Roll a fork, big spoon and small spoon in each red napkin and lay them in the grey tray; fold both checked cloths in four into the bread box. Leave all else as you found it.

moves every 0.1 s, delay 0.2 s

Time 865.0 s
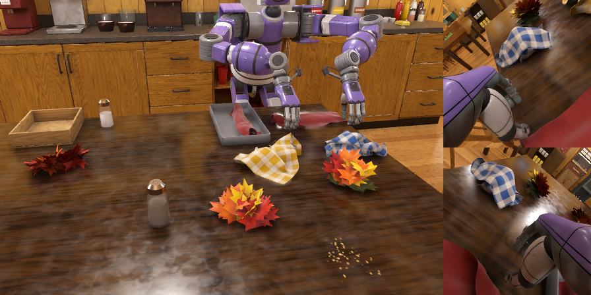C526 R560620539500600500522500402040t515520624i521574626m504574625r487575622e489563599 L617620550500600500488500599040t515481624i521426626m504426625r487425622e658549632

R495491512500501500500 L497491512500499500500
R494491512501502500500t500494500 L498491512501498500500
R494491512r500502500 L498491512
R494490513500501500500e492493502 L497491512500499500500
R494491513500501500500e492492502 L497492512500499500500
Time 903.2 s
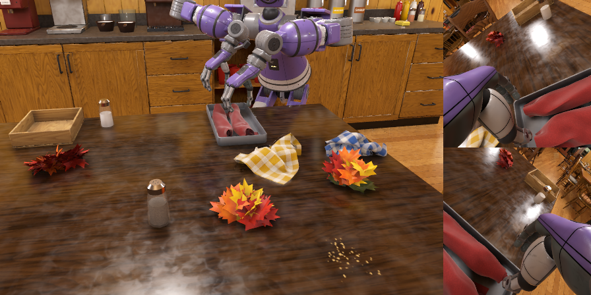C526 R495597581506600502406507466054t515512625i521581625m504581625r487583621e459530634 L513597525506600503594493533055t515488624i521418625m504418626r487418622e601544561

L501498500
hold
L500500500
hold
R500500500500499500500t500508500i500494500m500494500r500494500 L500501500500499500500t500494500i500505500m500505499r500505500
R499501498500497500500t500513500i500489500m500489500r500489500 L500500499500498500500
R498501495499495501500t500513500i500488500m500488500r500488500 L499500499500497500500t500494500i500505500m500505500r500505500
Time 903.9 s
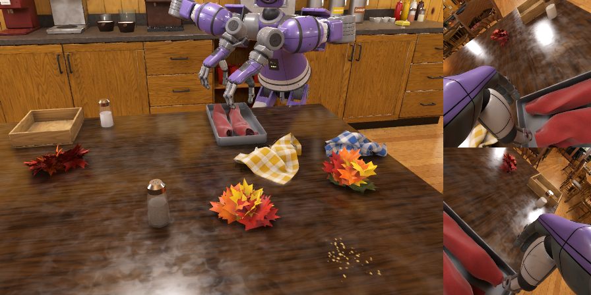C526 R494595580506600502407507463054t515512625i521581625m504581625r487583621e458528636 L515595525506600503593494537055t515488624i521418625m504418626r487418622e603542561

R496503493498491502500t500503500i500498500m500499500r500493500 L498501498500495500500t500496500i500505500m500504500r500506500
R495504490498488502500t501511498i500495499m500497499r500495500 L498502498499493501500t500496500m500504500
R494504488497486502500t500502500i500497500m500497500 L498502497499492501500i500504500m500504500e500494501
R494504487497484503500t501508498i500494499m500495499 L498501496499491501500t500497500i500501500m500501500
R494505487496483503500t500498500i500500501m500499500 L497501497499490501500t501489498i500506499m500503499
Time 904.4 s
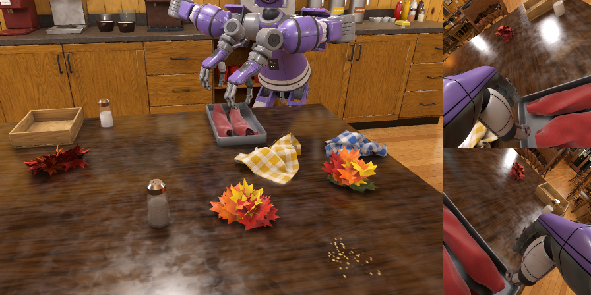C526 R492596577504600501413504451032t515525624i521571625m504572625r487570621e457529637 L514595525505600503590494544040t515481624i521426625m504425625r487426622e602541561

R493506487496484503500i500500501m500499500 L497502497499490501500t500499500i500501500m500501500
R493505487497484503500t499496501i500501500e493503508 L497502496499491501500t500492499i500505500m500503500
R494505488497484503500e494501508 L497502496499491501500t499505501i500498501m500500501
R494505487496484503500 L497502497499490501500
R493505487497484502500 L497501497499491501500
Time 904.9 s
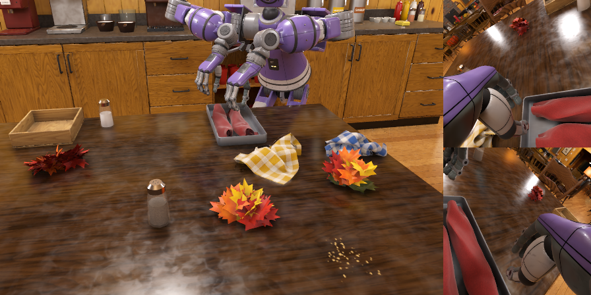C526 R488599570499600496431497428025t515527624i521568626m504568625r487568621e453532641 L513596523503600502581496559030t516474624i521430625m504428625r487427622e601539562

R493505487497484502500 L497501497499491501500
R494505488497485502500 L497501497499491501500
R495504490497487502500 L498501497499492501500
R495504491497489502500 L499501497499494501500
R496503494498492501500 L499501498500496500500
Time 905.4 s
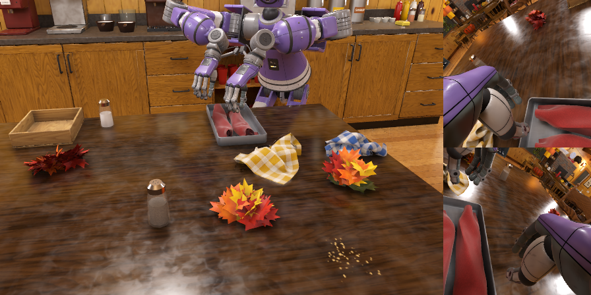C526 R485601564496600491452490413026t515526624i521568625m504567625r487568621e450535645 L511597521501600501571499571035t515478624i521429626m504428625r487427622e599538562

L499501500500497500500
R499500499499499500500
hold
hold
hold
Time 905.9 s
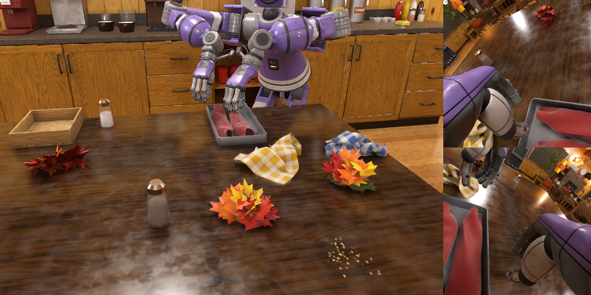C526 R483603560495599487466486407026t515526624i521568625m504567625r487568621e448537647 L510598520500600500564500577035t515478624i521429626m504428625r487427622e597538562

B501500505
B502502519
B504504536
R502500499 B506505547
B506505544
B504504529
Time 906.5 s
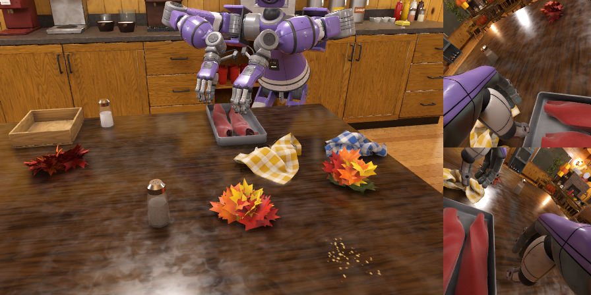C526 R490603555496599486471486405026t515526624i521568625m504567625r487568621e450537639 L519597517500600500560500580035t515478624i521429626m504428625r487427622e604538562

B501502512
B500500502
B500499501
B501500504
B501501506
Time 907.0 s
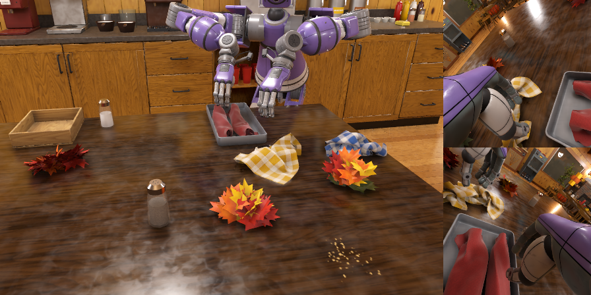C526 R503602546497599486480486403026t515526624i521568625m504567625r487568621e456537626 L535597510500600500552500585035t515478624i521429626m504428625r487427622e616538564

B501501508
B501501510
B501501512
B502501512
B502502514
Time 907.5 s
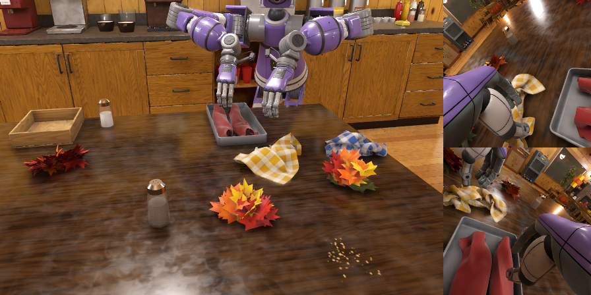C526 R506602544498599486482486403026t515526624i521568625m504567625r487568621e457537623 L539597509500600500550500586035t515478624i521429626m504428625r487427622e618538565

B502502515
B502502516
B502502516
B502502517
B502502517
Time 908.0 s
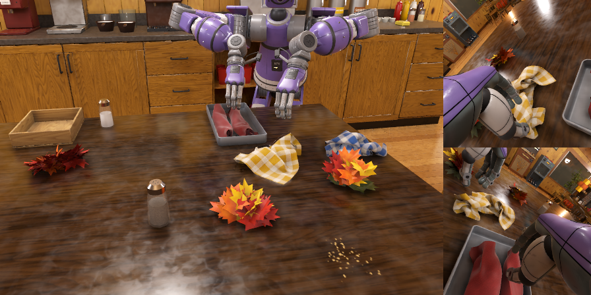C526 R514602540498599486487486402026t515526624i521568625m504567625r487568621e460537616 L549597507500600500546500589035t515478624i521429626m504428625r487427622e625538566

B502502518
B502502518
B503502518
B503502518
B502501518
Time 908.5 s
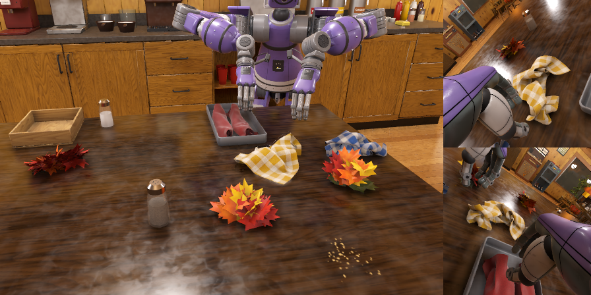C526 R523603535499599486493486401026t515526624i521568625m504567625r487568621e465537608 L560597504500600500540500592035t515478624i521429626m504428625r487427622e632538569

B502501517
B502502516
B502502515
B502502514
B502501513
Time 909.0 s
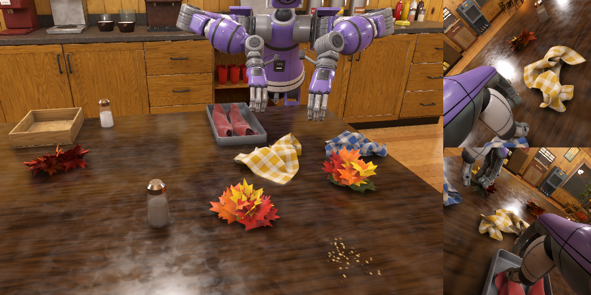C526 R533602531500599486500486401026t515526624i521568625m504567625r487568621e470537600 L572597503500600500534500594035t515478624i521429626m504428625r487427622e640538571

L500500500 B501501511
B501501510
B501501509
B501501508
B501501506
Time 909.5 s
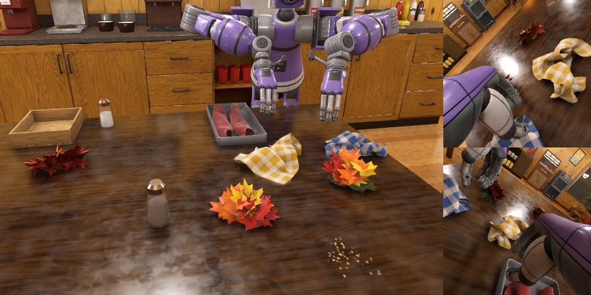C526 R540603529501599486504486401026t515526624i521568625m504567625r487568621e474537594 L580597502500600500530500595035t515478624i521429626m504428625r487427622e645538574

B501500504
hold
hold
hold
B500501501
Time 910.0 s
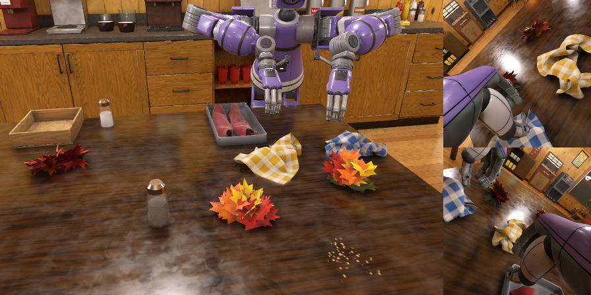C526 R543603527501599486506486401026t515526624i521568625m504567625r487568621e476537592 L584598502500600500528500596035t515478624i521429626m504428625r487427622e647538575

B500501502
B500500503
B500500503
B500500504
B501501504
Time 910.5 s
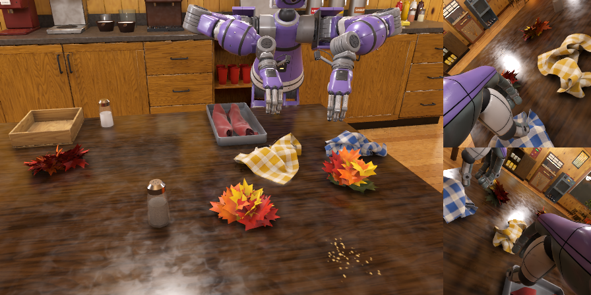C526 R544602527501599486507486401026t515526624i521568625m504567625r487568621e477537592 L585598502500600500527500596035t515478624i521429626m504428625r487427622e647538575

B501501505
B501501505
B501500506
B501500506
B501501506
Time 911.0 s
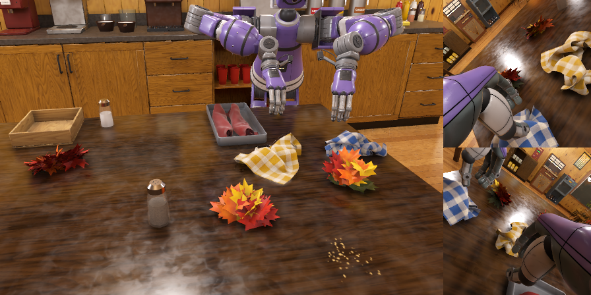C526 R547603526501599486508486401026t515526624i521568625m504567625r487568621e478537590 L588598501500600500526500597035t515478624i521429626m504428625r487427622e649538576

B501501507
B501501508
B501501508
B501501508
B501501508
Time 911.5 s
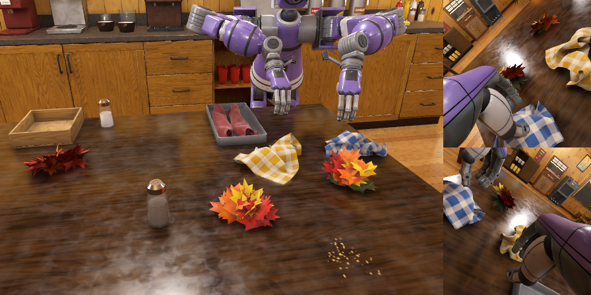C526 R551602525502599486511486402026t515526624i521568625m504567625r487568621e481537587 L592598501500600500523500597035t515478624i521429626m504428625r487427622e652538577

B501501509
B501501509
B501501509
B501501509
B501501509
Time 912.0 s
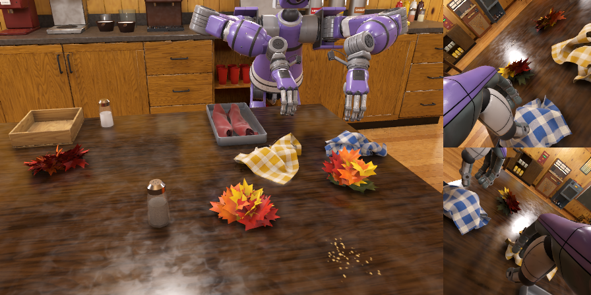C526 R556602524502599486514486402026t515526624i521568625m504567625r487568621e484537583 L598598502500600500520500598035t515478624i521429626m504428625r487427622e656538579

B501501509
B501501509
B500500497
hold
hold
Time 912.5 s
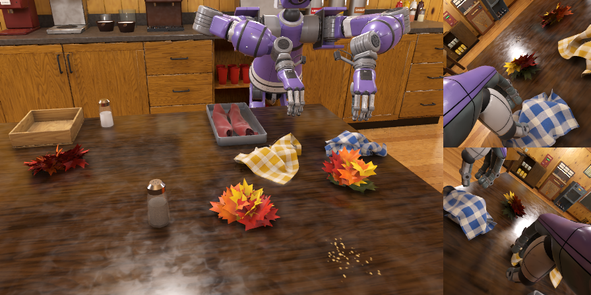C526 R561603523503599486517486402026t515526624i521568625m504567625r487568621e487537580 L604598502500600500517500599035t515478624i521429626m504428625r487427622e659538582

hold
hold
hold
hold
hold
